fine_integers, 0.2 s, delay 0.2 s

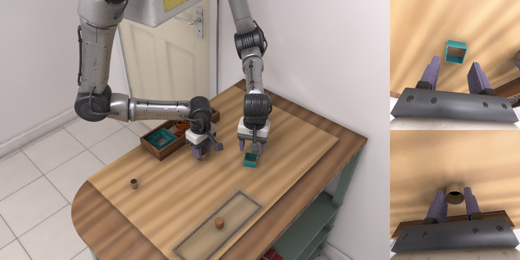R 188 -90 49, 0 0 -100, -17 -99 0, 34. L 343 -14 89, 0 0 -100, -94 -33 0, 54. Base. Camera 720 -802 928, -46 59 -66, 81 59 -3
18836,-9037,4924,-31288,2658,-58,3418,34284,-1397,8940,-25612,18137,-22,5378,0,0,0

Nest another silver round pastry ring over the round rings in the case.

18732,-9017,8434,-31282,2658,-70,3175,34283,-1398,8944,-25612,18137,-22,5378,-3,1,0
